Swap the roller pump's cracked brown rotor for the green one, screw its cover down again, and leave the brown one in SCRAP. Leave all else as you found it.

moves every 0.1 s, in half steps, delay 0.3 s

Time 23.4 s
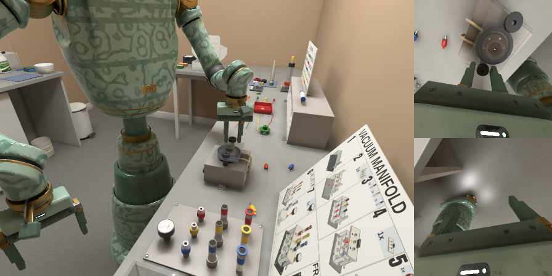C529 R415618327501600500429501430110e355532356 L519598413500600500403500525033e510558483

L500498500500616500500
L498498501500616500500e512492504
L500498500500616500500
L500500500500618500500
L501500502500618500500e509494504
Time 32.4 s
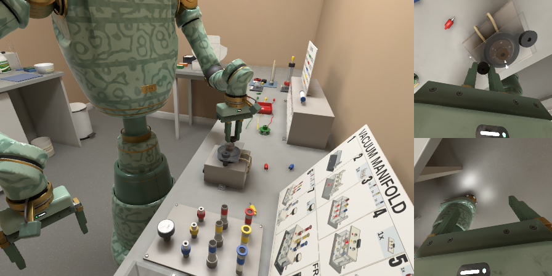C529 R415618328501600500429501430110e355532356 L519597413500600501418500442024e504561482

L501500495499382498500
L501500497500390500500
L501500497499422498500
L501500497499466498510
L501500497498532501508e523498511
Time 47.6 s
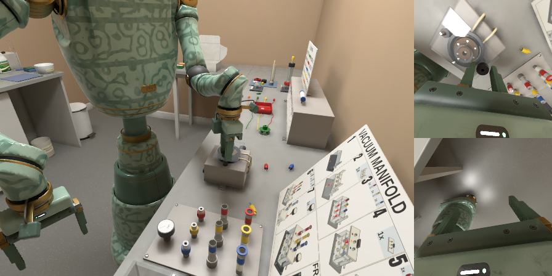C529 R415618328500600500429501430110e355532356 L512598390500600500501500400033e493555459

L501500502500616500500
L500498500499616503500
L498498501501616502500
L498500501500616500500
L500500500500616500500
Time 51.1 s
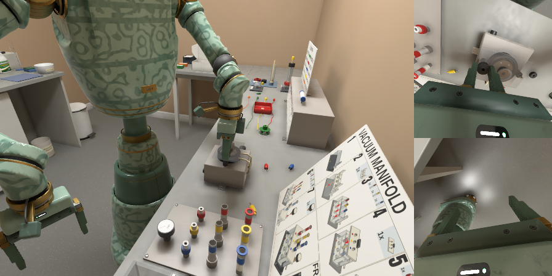C529 R415618328500600500429501430110e355532356 L512598390500600500502500600025e513547463

L496500498500384500500
L498500497498382501500
L498500497498384501500
L498500497498384501500
L500500496498382501500
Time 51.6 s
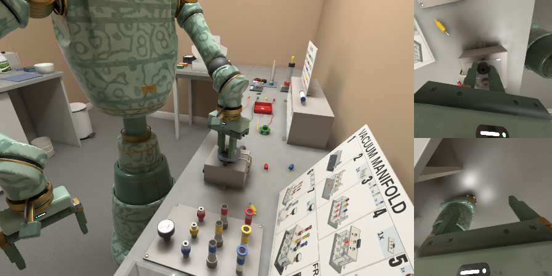C529 R415618328501600500429501430110e355532356 L512597391501600501411500545025e508550462

L500500496499382498500
L500500496499384498500
L501500497497384499500
L501500497497384499500
L501500497500384500500
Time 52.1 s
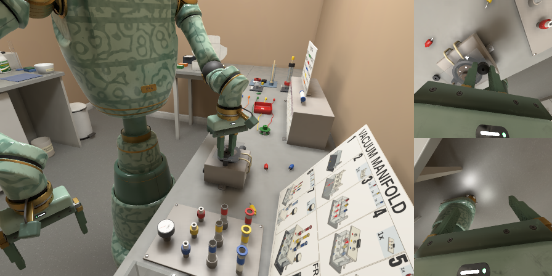C529 R415618328501600500429501430110e355532356 L512597391500600501420501440025e501553461

L502500499500382500500
L502500499500388500500
L502502499500422500500
L503502501500466500510
L503500501500532500508
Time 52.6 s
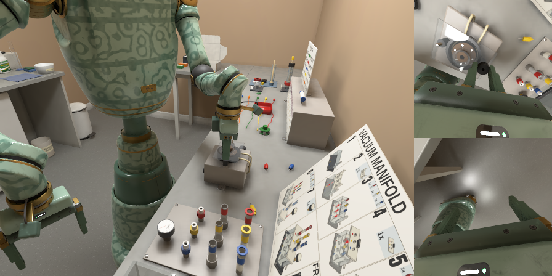C529 R415618328501600500429501430110e355532356 L512597390500600500519500402025e490555458

L502500499499590498500
L500498500499614498500e546494514
L498498501500618500500
L500500500501616502500
L500500500501616502500
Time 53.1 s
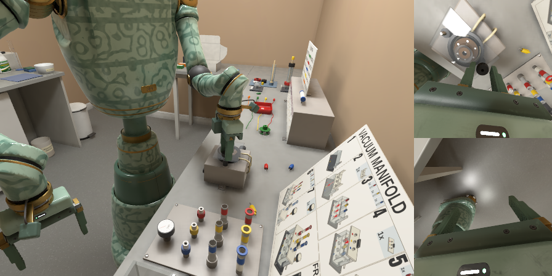C529 R415618327501600500429501430110e355532356 L512597390501600500489500401033e494555460

L500498500500616500500
L498498501500616500500
L500498500501616502500
L500500500501616502500
L501500502498616501500
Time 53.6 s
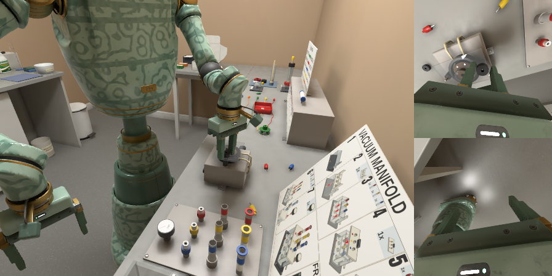C529 R415618327501600500429501430110e355532356 L512597390501600500406501467033e504552462

L500498500498616501500
L498498501500616500500
L498500501500616500500
L500500500500616500500
L500498500500616500500
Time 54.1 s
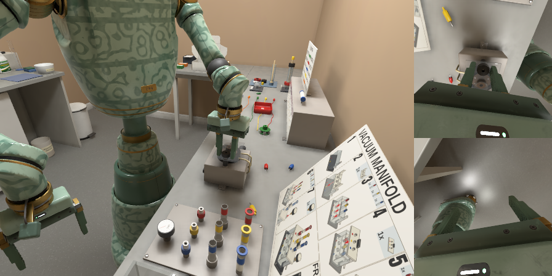C529 R415618328501600500429501430110e355532356 L512597390500600500422500562033e510549462

L500498500500616500500
L501500502500616500500
L500500500498616501500
L500498500498618501500
L498498501500616500500
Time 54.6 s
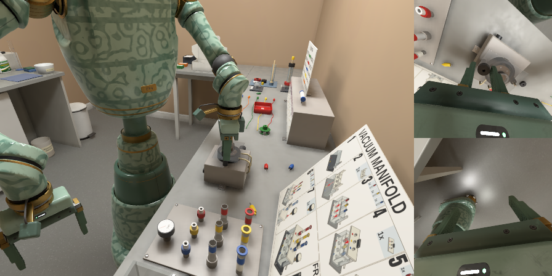C529 R415618327501600500429501430110e355532356 L512598390500600500521499598033e515545462

L498498501500616500500e504498500
L500500500500616500500
L500500500500610500500
L501498502500578500500
L501498502498534501488
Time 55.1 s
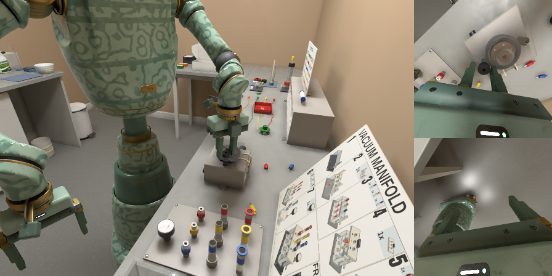C529 R415618327500600500429501430110e355532356 L512597390500600500597500523033e517544462

L498500501498468501500
L498500501500410500500
L498500501500388500500
L498500501500384500494
L498500501500382500500e486510499
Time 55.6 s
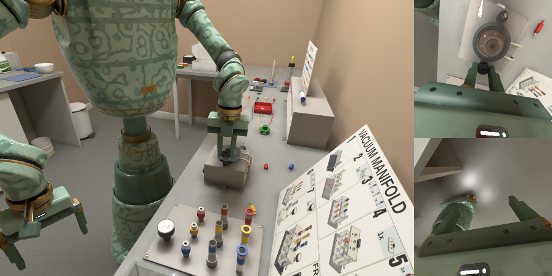C529 R415618327500600500429501430110e355532356 L512597390500600500600500509024e518543463

L497500499500382500500
L496500500500384500500
L496500500500384500500
L496500500500384500500
L496500498500384500500
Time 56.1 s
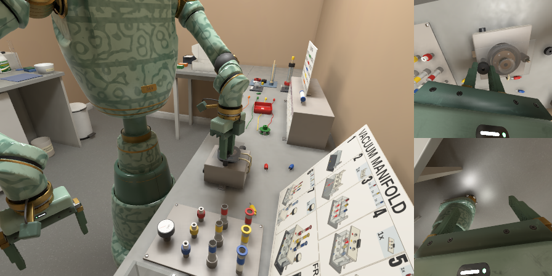C529 R415618328500600500429501430110e355532356 L513597390501600500545500589024e515546463

L496500498498384501500
L496500498498384501500e478516499
L496500498498382501500
L497500495498382501500
L497500495498384501500
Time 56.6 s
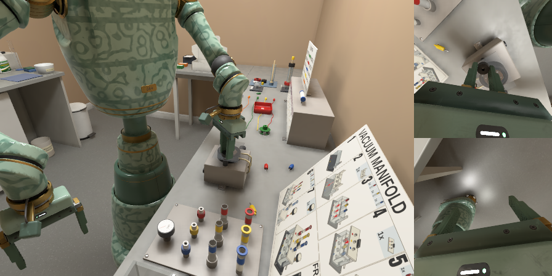C529 R415618328500600500429501430110e355532356 L512597391501600500440500580024e511548463

L498500497498384501500
L500500496498384501500
L500500496498382501500
L500500496499384498500
L501500495499384498500
